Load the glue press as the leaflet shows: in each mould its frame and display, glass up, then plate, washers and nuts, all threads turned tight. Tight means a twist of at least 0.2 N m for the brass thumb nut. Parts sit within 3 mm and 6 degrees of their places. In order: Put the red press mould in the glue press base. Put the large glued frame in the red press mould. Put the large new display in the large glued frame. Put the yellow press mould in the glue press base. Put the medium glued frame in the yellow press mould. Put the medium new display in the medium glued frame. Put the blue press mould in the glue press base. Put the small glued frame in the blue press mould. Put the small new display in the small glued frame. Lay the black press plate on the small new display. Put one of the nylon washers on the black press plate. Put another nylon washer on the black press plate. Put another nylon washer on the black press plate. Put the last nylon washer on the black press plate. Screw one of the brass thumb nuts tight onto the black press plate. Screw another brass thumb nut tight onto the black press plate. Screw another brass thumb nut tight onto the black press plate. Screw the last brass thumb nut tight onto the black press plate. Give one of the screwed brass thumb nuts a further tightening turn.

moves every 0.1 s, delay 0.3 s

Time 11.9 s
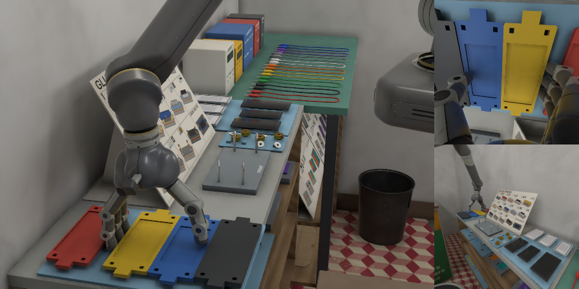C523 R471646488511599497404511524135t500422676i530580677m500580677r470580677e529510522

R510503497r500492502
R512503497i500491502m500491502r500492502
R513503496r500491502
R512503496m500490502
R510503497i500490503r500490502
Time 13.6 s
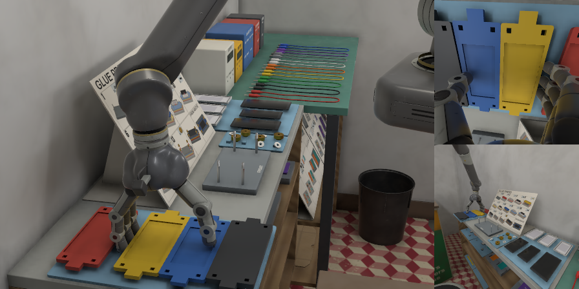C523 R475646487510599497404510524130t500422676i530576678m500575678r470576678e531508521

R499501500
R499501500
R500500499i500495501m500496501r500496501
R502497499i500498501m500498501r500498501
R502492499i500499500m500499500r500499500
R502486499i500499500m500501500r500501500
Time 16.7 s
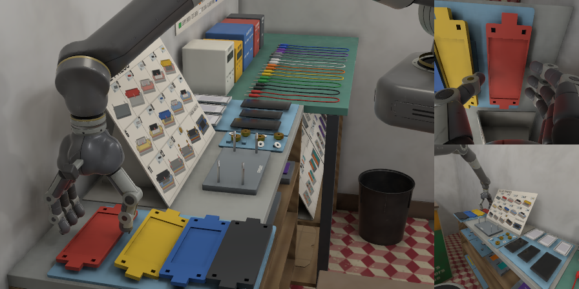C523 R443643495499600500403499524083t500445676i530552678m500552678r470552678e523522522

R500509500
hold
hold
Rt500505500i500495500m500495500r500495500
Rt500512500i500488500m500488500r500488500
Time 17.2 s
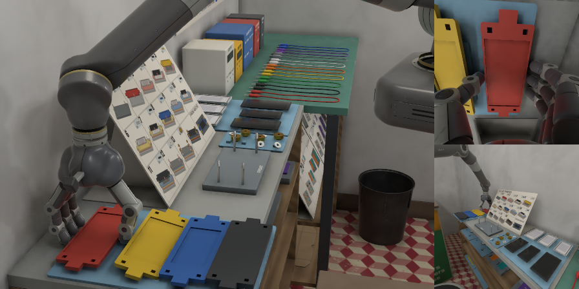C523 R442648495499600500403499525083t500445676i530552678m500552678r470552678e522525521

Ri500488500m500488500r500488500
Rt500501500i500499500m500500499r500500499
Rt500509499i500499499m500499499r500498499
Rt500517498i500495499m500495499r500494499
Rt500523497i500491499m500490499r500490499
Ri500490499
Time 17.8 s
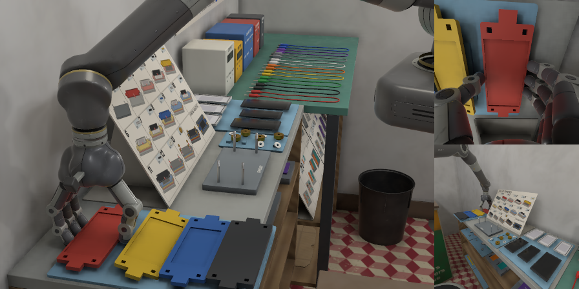C523 R442648495499600500403499525076t500446676i530546679m500546678r470546679e522526522

R499499501t500522497i500489499m500489499r500489499
R499491501
R503482500e505485504
R516473496
R531472494
R543480490
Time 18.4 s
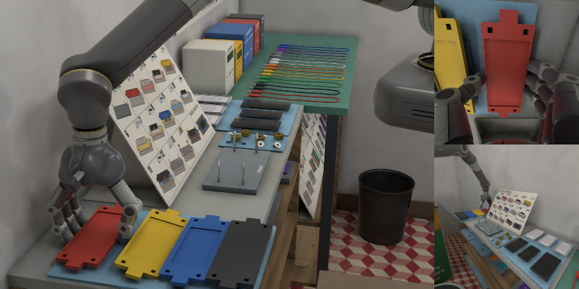C523 R442647495499600500403499525074t500448676i530546678m500546678r470546678e523525522

R549489489500499499500
R551494489
R552496489
R553496494
R551496502
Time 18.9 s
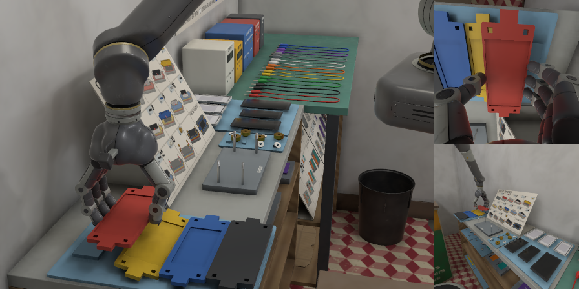C523 R460636491498600500403498524074t500448676i530546678m500546678r470546678e533505522

R545496518
R536496533
R525497545500500498500
R516498550
R511498552
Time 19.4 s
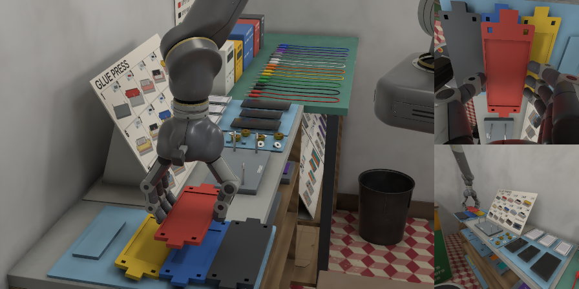C523 R488633491498600500403498524074t500448676i530546678m500546678r470546678e546489522

R511498552
R512497552
R511497552
R511498553
R511498552501499499500
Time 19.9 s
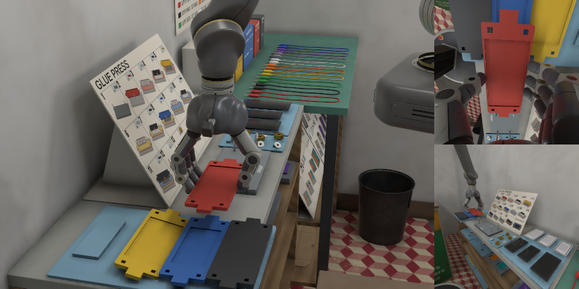C523 R498632518499600500403499524074t500448676i530546678m500546678r470546678e552481536

R511498552
R511498551
R511499549
R510500544
R507502532
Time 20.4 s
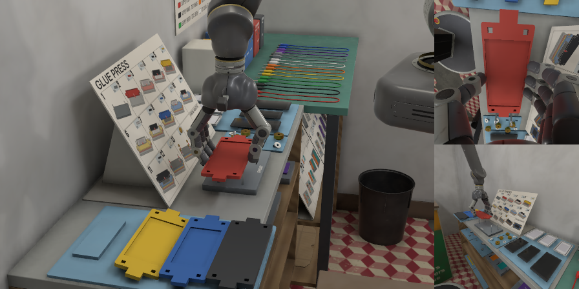C523 R505631547499600500403499523074t500448676i530546678m500546678r470546678e558478551

R504504519
R502503509
hold
R500500500
hold
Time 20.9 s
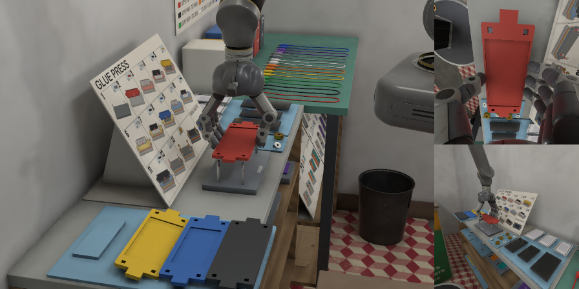C523 R509632568500600500403500523074t500448676i530546678m500546678r470546678e561478562

hold
hold
R500501500
R499502499499500501500
R499504499
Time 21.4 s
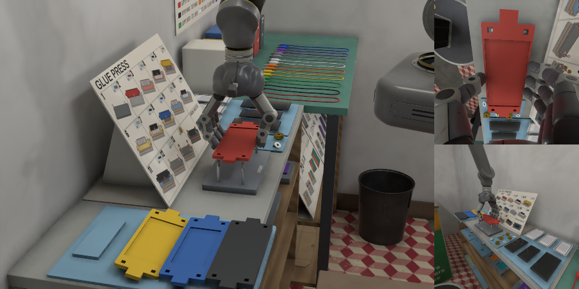C523 R509632569500600500403500523074t500448676i530546678m500546678r470546678e560478562

R500505500
R500506500
R500506500
R500506501
R500506500
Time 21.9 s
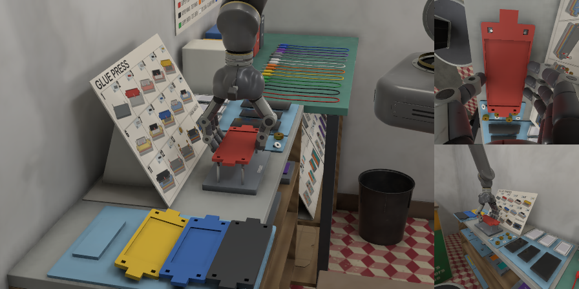C523 R509634568499600500403499523074t500448676i530546678m500546678r470546678e559479563

R500507500
R500506500
R500503500
hold
hold
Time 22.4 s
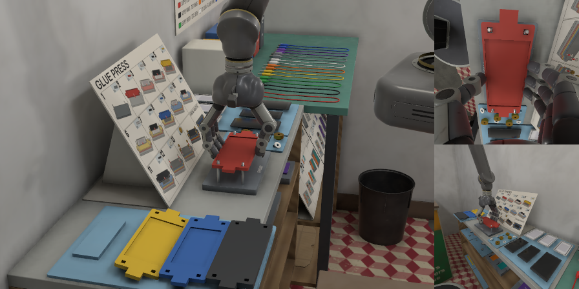C523 R509638568499600500403499523074t500448676i530546678m500546678r470546678e556482563

R501507500
R501514500
R500515500500501500500
R500513500
R501507500
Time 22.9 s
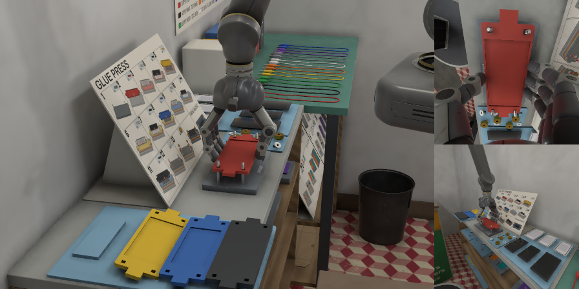C523 R509641568499600500403499523074t500448676i530546678m500546678r470546678e555483564

R501502500
hold
hold
R500500500t500511499i500494499m500494499r500494499
R500499500t500499500i500499500m500499500r500499500
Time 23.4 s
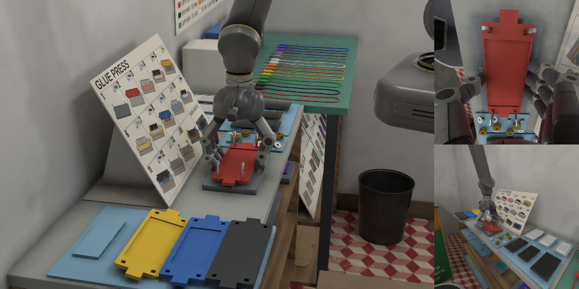C523 R509646568499600500403499524074t500448676i530546678m500546678r470546678e551486564

R500498500t500498500i500502500m500502500r500502500
R500497500t500498500i500503500m500503500r500503500
R500491500t500497500i500504500m500504500r500504500
R501484499t500495500i500507500m500506500r500506500
R503476499t500497500
R505471500500500499500t500499500i500504500m500504500
R505472500r500502500
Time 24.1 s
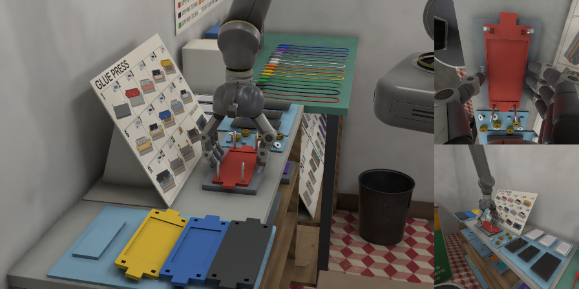C523 R509643568499600500403499524081t500445676i530550678m500550678r470550678e552485564

R505478499500500499500
R503488499
hold
hold
hold
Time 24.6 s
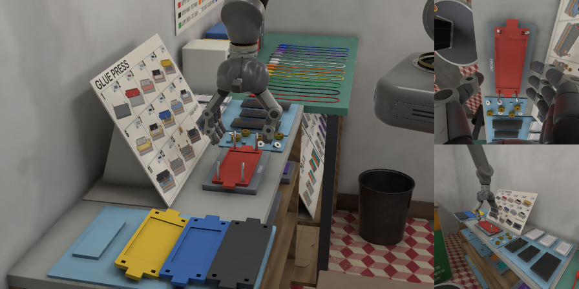C523 R512629568499600500403499524088t500443676i530554678m500554678r470554678e563476561

hold
Rt500498501i500504500m500502501r500504500
Rt500491503i500516500m500511502r500516500
Rt500481503i500542496m500523502r500542496
Rt500472501i500556486m500528500r500556486
Rt500473498i500545483m500521499r500546483
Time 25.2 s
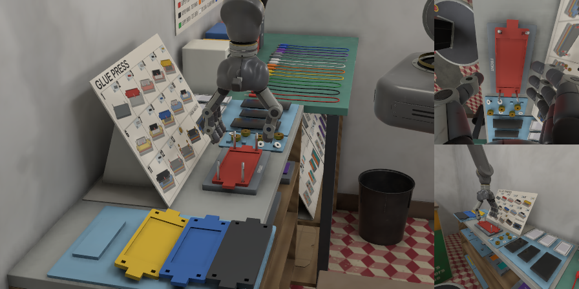C523 R512629568500600500403500524091t500442676i530557678m500556679r470557678e564476561

Rt500483497i500526485m500514497r500527485
Rt500492498i500515489r500514490
Rt500496498m500504499r500508494
hold
R501499505t500507499m500491500
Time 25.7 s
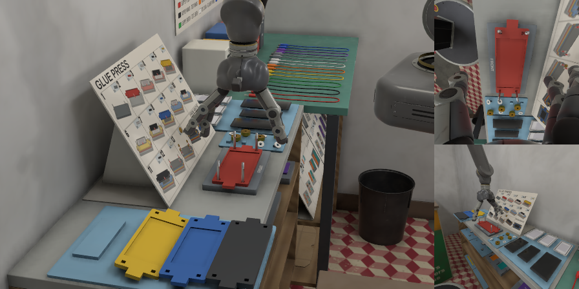C523 R512629568500600500403500524152t500410677i530618662m500588679r470620662e564476561

R503498515500501500500t500512500m500487500
R504499522500506500500t500512500m500489500
R504500525500515500500t500510500m500489500
R505501526500523499500t500508500m500489500
R506502528500529499500t500506500m500489500e499503509
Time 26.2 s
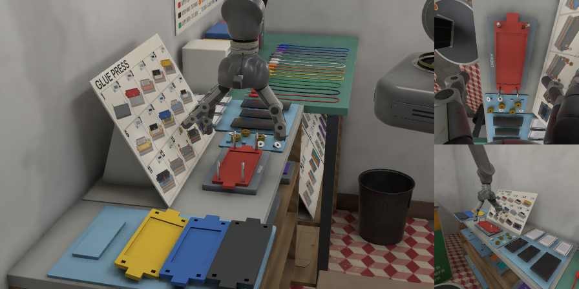C523 R513629572500600500403500526139t500417676i530625657m500580678r470624657e565476562

R506503530500532499500t500506500m500489500
R505503529500532500500t500506499m500489500
R505502526501532500500t500507499m500489500
R505501525501532499500t500508500m500489500
R505502524501532499500t500509500m500488500
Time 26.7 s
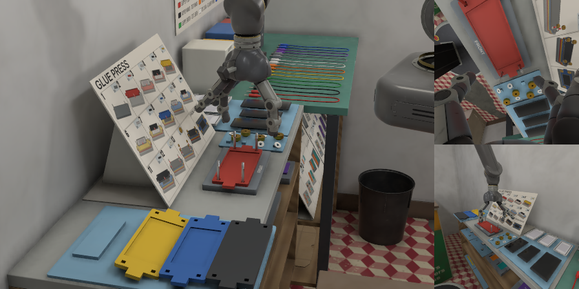C523 R516630588501600499429501570112t500428677i530625657m500564678r470625657e565477567

R505502524501532500500t500509500m500488495
R504501523501532500500t500509500m500489491
R504501523501532499500t500509500m500494493
R504502523501532499500t500509500m500498496
R504503523501531499500t500509499
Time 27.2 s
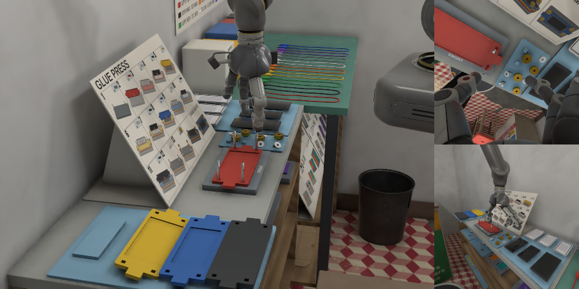C523 R518631602502600499485501599082t500439676i530625657m500545676r470625657e562479569

R505502523501531500500t500511492
R505502523501532500500t500501500m500498499
R504501524501532499500t500503501i500497502m500494498r500495504
R504502524502532499500t500504495i500500499m500501500r500501500
R503502524502532499500t500505497i500500499m500498500r500500501
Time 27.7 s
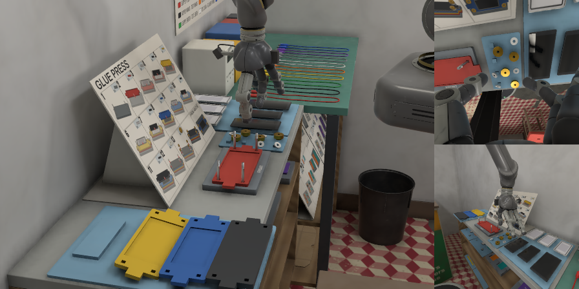C523 R521632615503600499546500589064t500453673i530625657m500541670r470625657e558483570

R502503525501531499500t500506498i500499500m500496500r500495504
R500504525501531499500t500501497i500505495m500501500r500500499
R496505526502532499500t500500496i500505496m500504500r500502498
R490505524502532500500i500506495r500509492e484518505
R482507520502531500500i500505496e482521504
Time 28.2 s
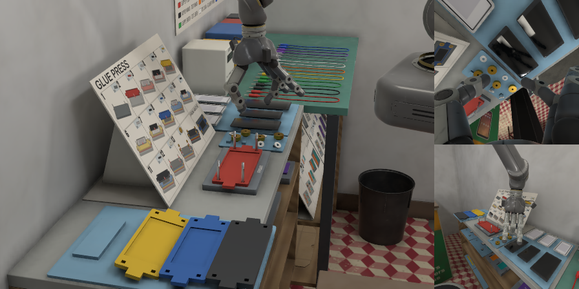C523 R523633628504600498590497544055t500458671i530617664m500536669r470620661e552489572

R478509515502528499500i500504496r500504496
R477509509502523499500
R479508505501515500500
R483509504501506501500i500504496r500502498
R488509503i500503497
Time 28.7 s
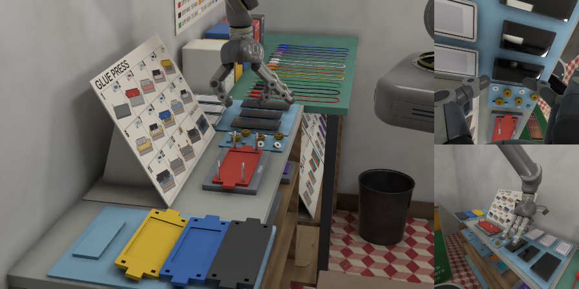C523 R514637639505600498599495486060t500457667i530622659m500541669r470623658e541500574

hold
Rr500505496
R501499500500500500500i500503497
Rr500503497
Ri500503497
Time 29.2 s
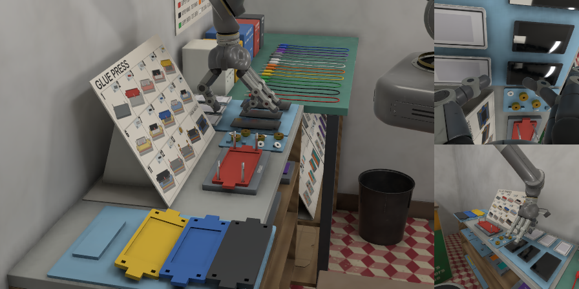C523 R507641641505600499597495477060t500457667i530620661m500541669r470621660e536507574

R499503500i500503497
R498510500i500503497
R498514500i500503497
R499514499i500503497
R501510499
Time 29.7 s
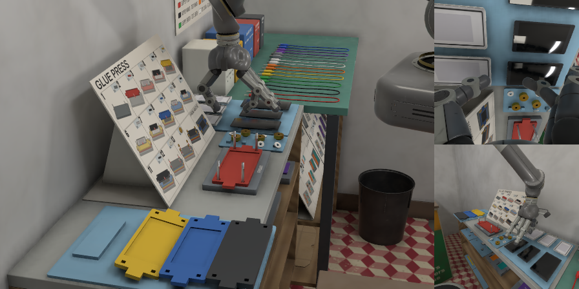C523 R507642641505600499597495477060t500457667i530618663m500541669r470625657e536508574

R505504499i500505496
R509501498i500506495
R510500497
R509500498i500505496
R509500498i500505496
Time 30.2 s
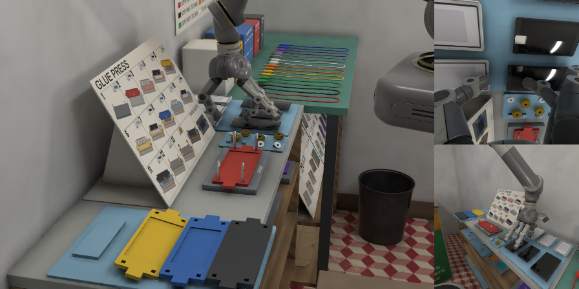C523 R508647641505600499597495477060t500457667i530617664m500541669r470625657e535511575

R510500498i500505496
R509500498i500504497
R509500498
R509500498
R509500498
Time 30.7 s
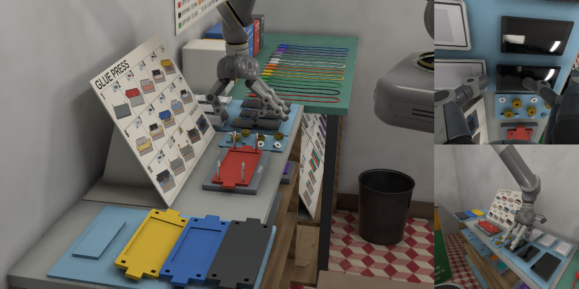C523 R514647639505600499597495477060t500457667i530623659m500541669r470625657e536508575

R509499498
R505495499
R498487500500499500500
R493485501499494500500
R492491502499486500500
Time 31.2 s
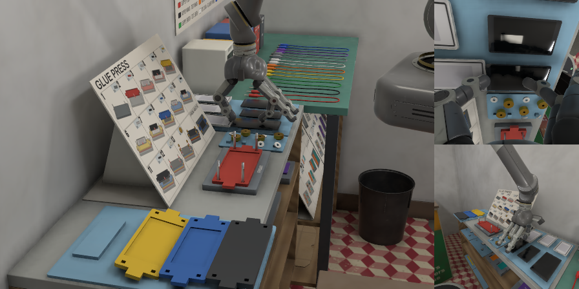C523 R518647638505600499597495477061t500457667i530624658m500541669r470625657e538506575

R493497503499478501500
R492498503499472502500
R491497502499469502500
R491497502499468501500
R492499502498468501500
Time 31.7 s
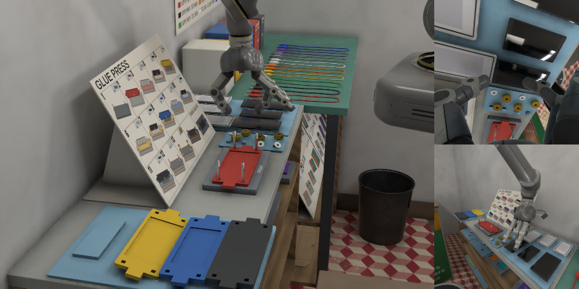C523 R515642639504600499600496503061t500457667i530624658m500541669r470625657e540503576

R492499502498469502500
R493499503499469502500
R493499502500469502500
R491499502500469502500
R490499502499469502500
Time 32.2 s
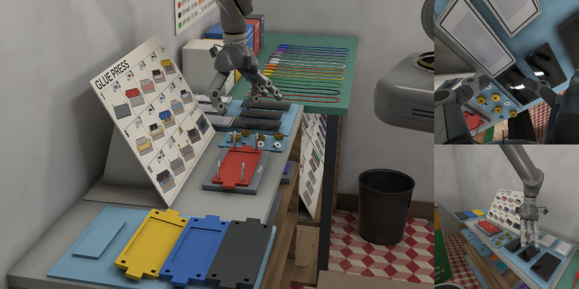C523 R510641640502600498579500561061t500457667i530624658m500541669r470625657e545501582

R491499502499473501500e508502513
R492500502500478501500
R489500503500485501500
R485501504
R486502503
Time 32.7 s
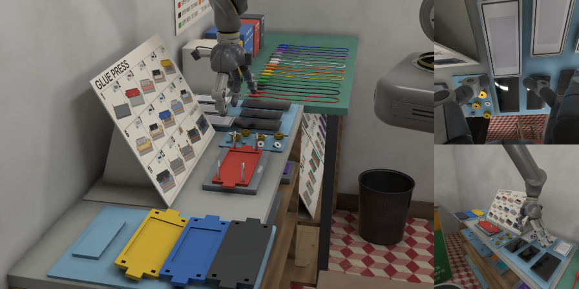C523 R505640641500600498533502594061t500457667i530624658m500541669r470625657e549502588

hold
hold
hold
R500500501
R498505501
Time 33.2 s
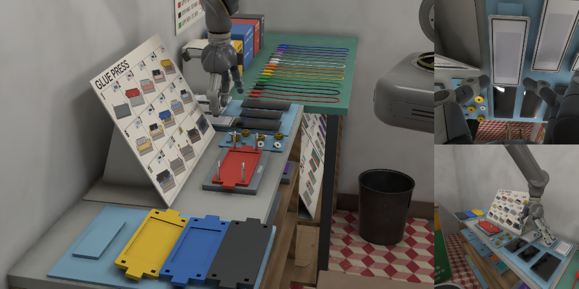C523 R499641643500600498524502597061t500457667i530624658m500541669r470625657e548505590

R496513501500499501500
R495517501
R497515501
R499510500
hold
